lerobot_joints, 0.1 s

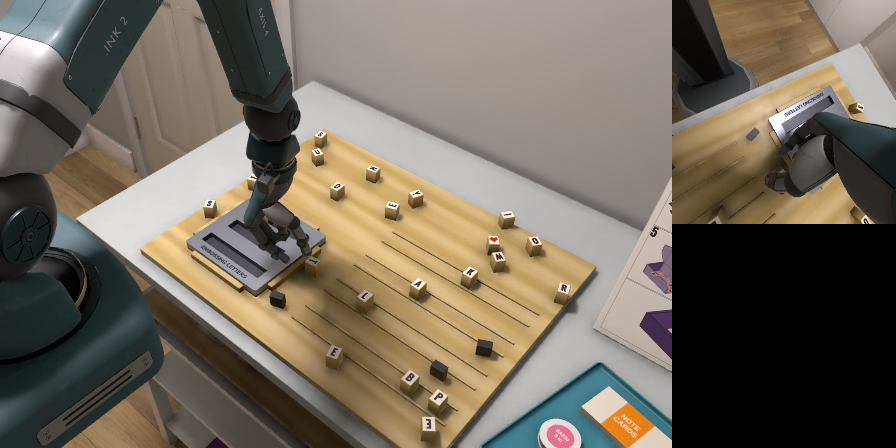R joints -15 53 110 19 -94, 460 72 884, 16 -58 -80, -29 75 -60, 18, tips 15 24 124, 15 70 125, 7 44 74. Torso joints 791. Base. Camera -41 -484 1627, 54 50 -68, 67 -74 -1
{"j1.pos": -15.1, "j2.pos": 53.3, "j3.pos": 110.4, "j4.pos": 19.4, "j5.pos": -93.9, "grip.pos": 19, "thumb_x.pos": 15.0, "thumb_y.pos": 23.8, "thumb_z.pos": 124.5, "index_x.pos": 15.5, "index_y.pos": 70.4, "index_z.pos": 125.4, "middle_x.pos": 6.7, "middle_y.pos": 43.8, "middle_z.pos": 73.7, "t1.pos": 791.3, "forward.pos": 0.0, "left.pos": 0.0, "turn_left.pos": 0.0}

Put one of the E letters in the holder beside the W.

{"j1.pos": -9.5, "j2.pos": 49.9, "j3.pos": 121.5, "j4.pos": 1.8, "j5.pos": -79.1, "grip.pos": 19, "thumb_x.pos": 15.2, "thumb_y.pos": 23.2, "thumb_z.pos": 124.5, "index_x.pos": 15.4, "index_y.pos": 71.1, "index_z.pos": 125.1, "middle_x.pos": 6.7, "middle_y.pos": 43.8, "middle_z.pos": 73.9, "t1.pos": 791.3, "forward.pos": 0.0, "left.pos": 0.0, "turn_left.pos": 0.0}
